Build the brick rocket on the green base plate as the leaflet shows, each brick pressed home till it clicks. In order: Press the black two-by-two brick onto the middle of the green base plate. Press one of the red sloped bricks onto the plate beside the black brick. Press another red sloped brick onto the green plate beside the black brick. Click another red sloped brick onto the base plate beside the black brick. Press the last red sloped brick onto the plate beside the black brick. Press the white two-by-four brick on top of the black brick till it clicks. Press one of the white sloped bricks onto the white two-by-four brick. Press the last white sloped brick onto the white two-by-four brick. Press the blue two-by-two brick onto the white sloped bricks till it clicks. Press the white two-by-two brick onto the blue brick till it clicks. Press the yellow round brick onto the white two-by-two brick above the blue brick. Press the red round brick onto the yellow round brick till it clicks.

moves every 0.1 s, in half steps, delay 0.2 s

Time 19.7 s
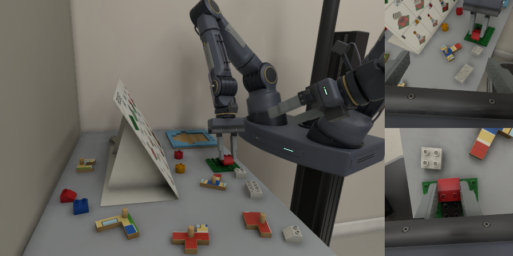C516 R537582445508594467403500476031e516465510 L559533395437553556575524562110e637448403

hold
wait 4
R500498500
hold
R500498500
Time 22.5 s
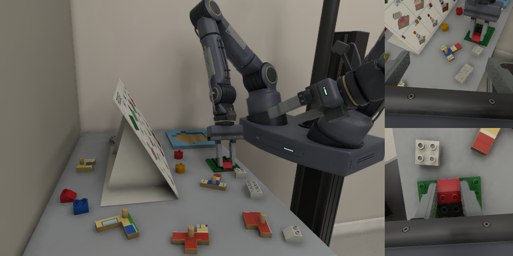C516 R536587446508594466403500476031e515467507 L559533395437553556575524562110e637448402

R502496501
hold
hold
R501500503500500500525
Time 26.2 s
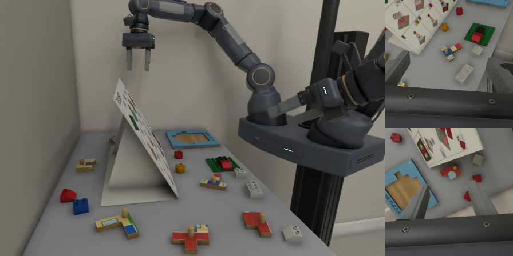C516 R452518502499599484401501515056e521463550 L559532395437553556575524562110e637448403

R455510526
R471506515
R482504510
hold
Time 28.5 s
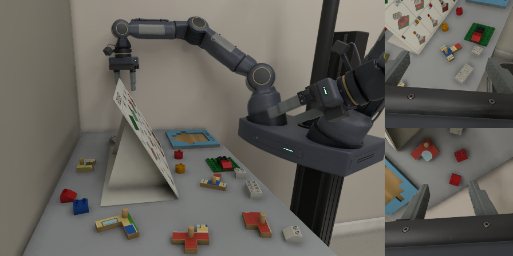C516 R439542519508600502406507534056e508477547 L559532395437553556575524562110e637448403

R515590544524526496500
R513596548525528498500e484538506
R512592547522526501500
R511588544518522499500
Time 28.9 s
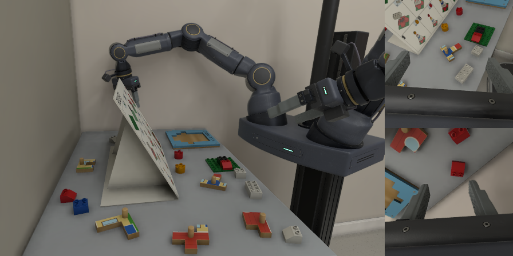C516 R443561528518597517415506552056e504483545 L559532395437553556575524562110e637448403

R510576535512514499500
R508564521505508498500
R506550511
R503532503
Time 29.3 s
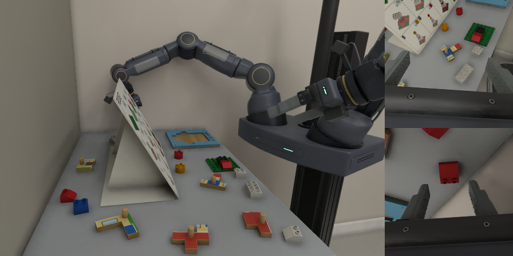C516 R445580537522594526423500564056e500492546 L559532395437553556575524562110e637448403

R504520502
R504508502
hold
hold
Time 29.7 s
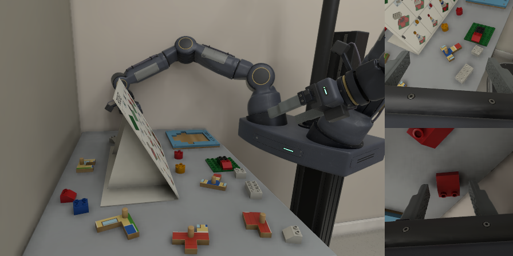C516 R445587538522594526424500565056e498497546 L559532395437553556575524562110e637448403

hold
R501498503500500500460
R501498503500500500460
R502498501500500500460
hold
R502498501500500500460
R500498500500500500468
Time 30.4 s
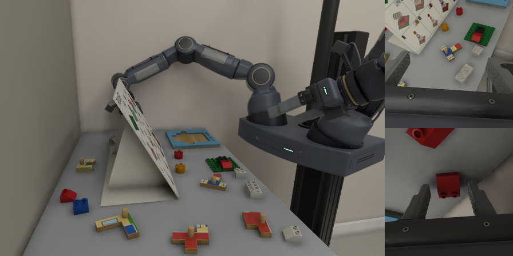C516 R445587538522594526424500565046e498497546 L559532395437553556575524562110e637448403

hold
R502498501
R502492501
R502478501
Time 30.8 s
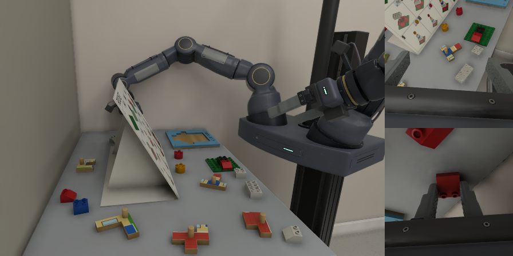C516 R445587538523594526424500565031e498497546 L559532395437553556575524562110e637448403

R505456498
R510430493499504502500
R523414484500512500500
R537410473500522500500e525446503
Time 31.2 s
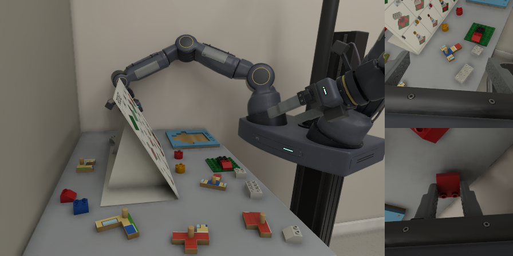C516 R445583538522594526424500565031e499494546 L559532395437553556575524562110e637448403

R544420467500530500500e526452505
R546432466501536498500
R548442462499538497500
R549450461498538499500
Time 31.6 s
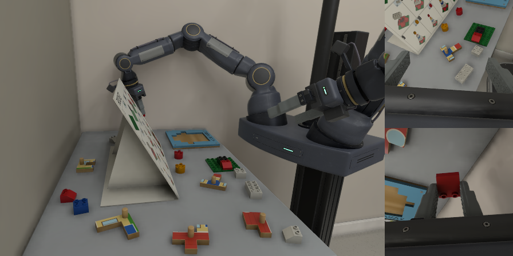C516 R453563532526594522437500578031e506480547 L559532395437553556575524562110e637448403

R549456461500536500500
R552458458500538500500
R553460456498538499500
R555464457498538499500
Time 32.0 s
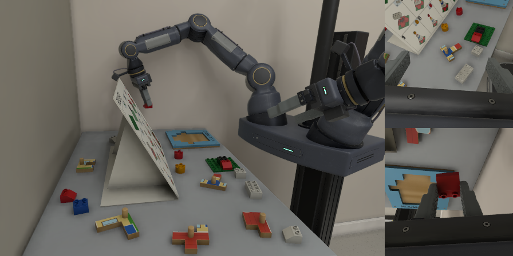C516 R462554524531594514459500591031e511473547 L559532395437553556575524562110e637448403

R556470455498538499500
R556474453500536500500
R556478453500536500500
R559482452498538499500
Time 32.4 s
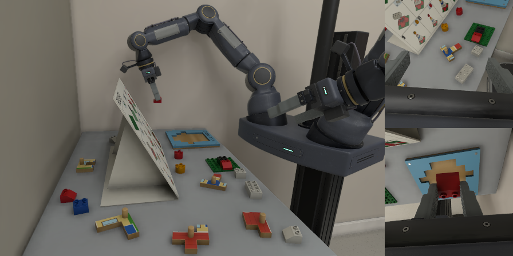C516 R474546514534594504487500599031e519464547 L559532395437553556575524562110e637448403

R559486452498538499500e532476506
R559490452500538500500
R557496451500538500500
R557500451498536499500
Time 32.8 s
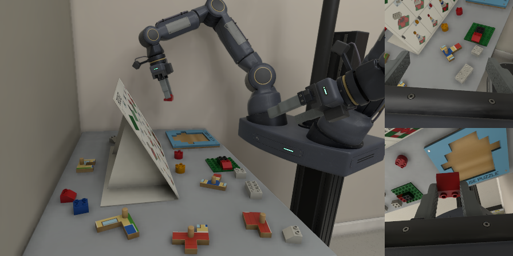C516 R486542503533594495515500599031e527457547 L559532395437553556575524562110e637448403

R557504451498536499500
R557508451498538499500
R556512453500538500500
R556516455500536500500
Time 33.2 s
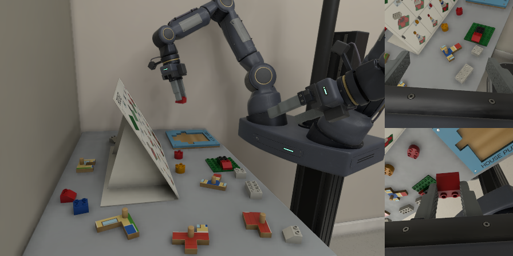C516 R498542492531594486542500591031e534452547 L559532395437553556575524562110e637448403

R554522454498538499500
R550526457497538501500
R550530457499536502500
R549534459500536500500
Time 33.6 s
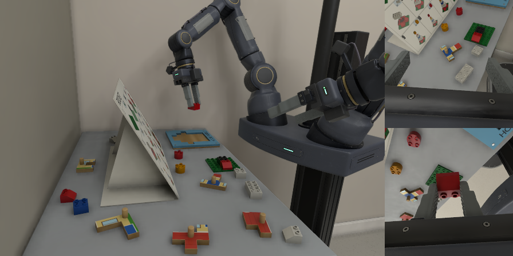C516 R512547481525594476569500572031e539449545 L559532395437553556575524562110e637448403

R546540462498538499500
R545544463498538499500
R543550464500536500500
R543560464500536500500
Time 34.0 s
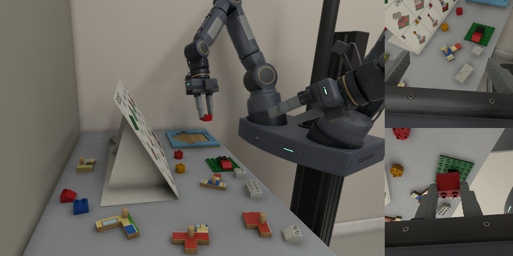C516 R521555472518594471585501553031e538449542 L559532395437553556575524562110e637448403

R539570467500532500500
R532574473499524502500
R521568483499514502500
R511558494
